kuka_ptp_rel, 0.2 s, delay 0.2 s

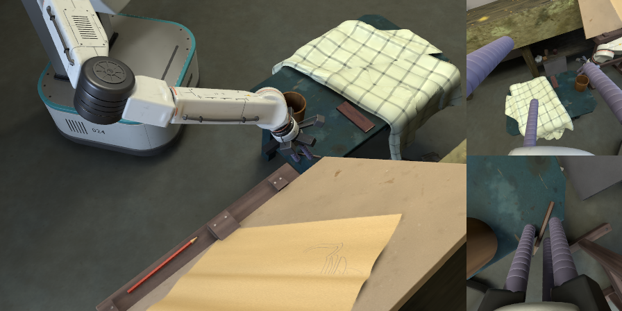R joints 90 55 64 90 68 44 -39, 712 -319 373, 41 15 -90, 86 -38 33, 28. L joints 139 61 59 124 80 23 26, 623 82 859, 66 -68 -31, -71 -70 2, 116. Torso joints 326. Camera 723 -1061 1463, -15 53 -83, 97 25 -2

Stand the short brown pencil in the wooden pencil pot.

R: PTP_REL {A1 -5.84, A2 3.20, A3 4.08, A4 2.00, A5 -11.95, A6 -7.66, A7 9.78}
